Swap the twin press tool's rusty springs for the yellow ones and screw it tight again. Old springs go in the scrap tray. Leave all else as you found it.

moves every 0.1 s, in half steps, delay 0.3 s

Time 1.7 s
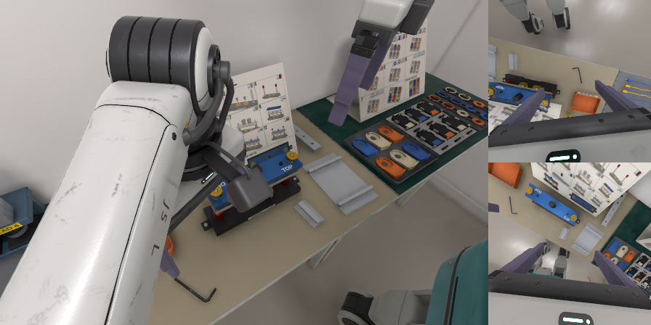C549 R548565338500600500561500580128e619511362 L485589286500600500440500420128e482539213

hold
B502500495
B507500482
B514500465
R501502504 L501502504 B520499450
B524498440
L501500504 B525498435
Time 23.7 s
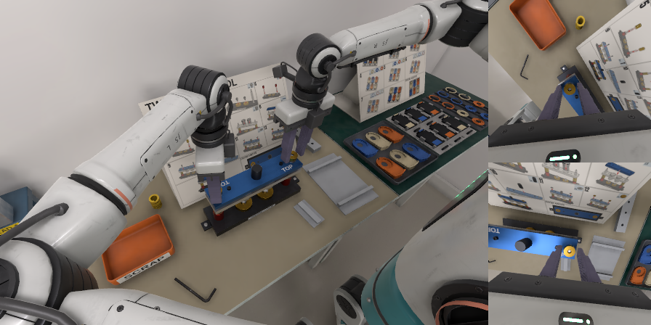C549 R533618352500600500594500533039e604537370 L484618324500600500512500599039e458552254

R500500500500612500500 L500500500500610500500
R500500500500610500500e500480493 L500500500500610500500
R500500500500610500500 L500500500500612500500
R500500500500612500500 L500500500500612500500e500498500
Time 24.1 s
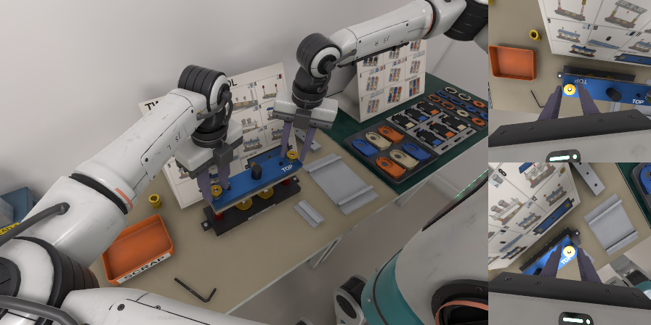C549 R533618352500600500587500451039e604534369 L484618324500600500582500557039e458552254

R500500500500612500500 L500500500500612500500
R500500500500612500500 L500500500500612500500
R500500500501612502500e497474488 L499500498499612498500
R499500498501610502500 L500500500500610500500
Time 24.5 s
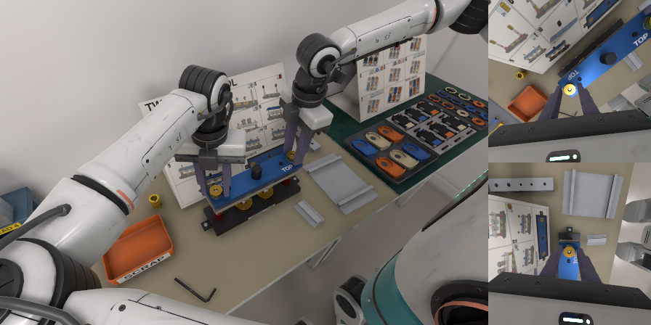C549 R533618352501600500521500402039e603530367 L484618324500600500597500476039e458552254

R499500498500610500500 L500500500500610500500e500498500
R500500500500612500500 L500500500500612500500
R501498502500612500500 L500498500500612500500
R500500500500610500500e492474481 L500500500500612500500
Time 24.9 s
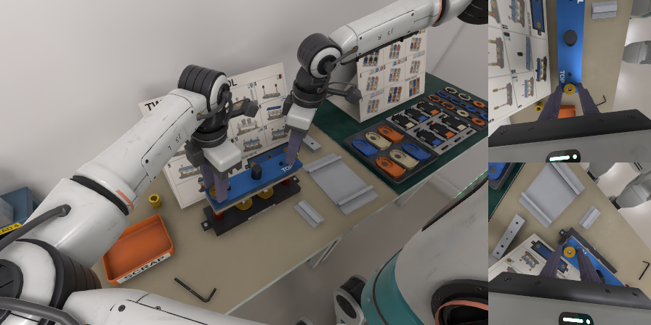C549 R533618352500600500441500419039e602525365 L484618324500600500547500412039e458553254

R500500500500610500500 L500500500500612500500
R500500500500612500500 L500500500500610500500e500498500
R500500500500612500500 L500500500500610500500
R500500500500612500500 L500500500500612500500
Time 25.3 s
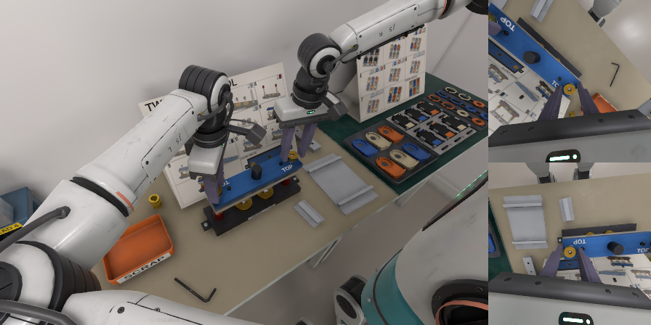C549 R533618353500600500400500501039e601519361 L484618324500600500455500411039e457553254

R500500500500610500500 L500500500500612500500
R500500500500602500461 L500500500500604500461
R500500500500564500500 L500500500501564502500e501496502
R500498500500524500500 L500500500501522502500
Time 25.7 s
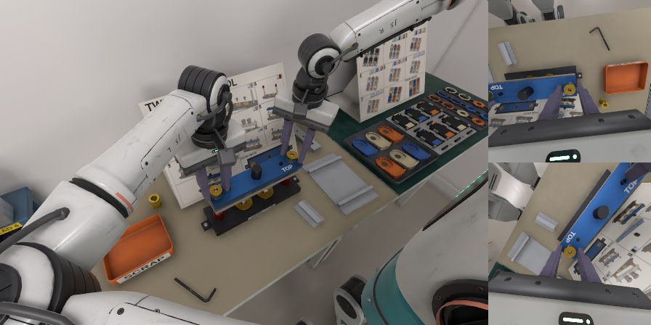C549 R533618352500600500427500569039e598513355 L484618324500600500406500465039e457554254

hold
L500500500
hold
hold
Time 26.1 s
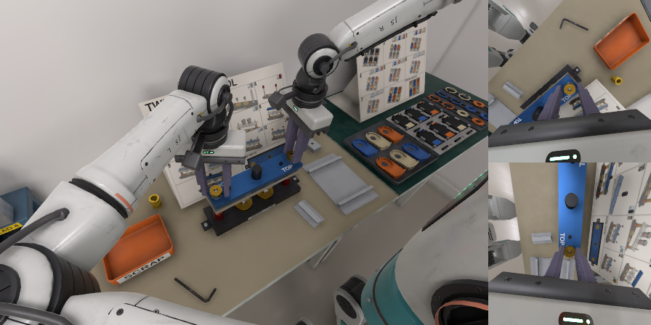C549 R533618353500600501460499592027e597512353 L484618324500600501400500503039e457553253

hold
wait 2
R502498499500452500500 L500500500500454500500
R502498499500406500500 L500500500500406500500
R502498499500390500500 L500500500500390500500
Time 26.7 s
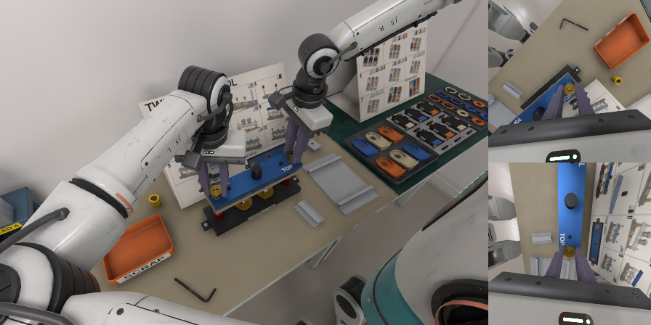C549 R533618353500600501459499591027e597512353 L484618324500600501400500503027e457553253

R502498499500388500500e511524524 L500500500500390500500e501494502
R502498499500386500500 L500500500500388500500
R502498499500386500500 L500500500500388500500
R502498499500388500500 L500500500500388500500
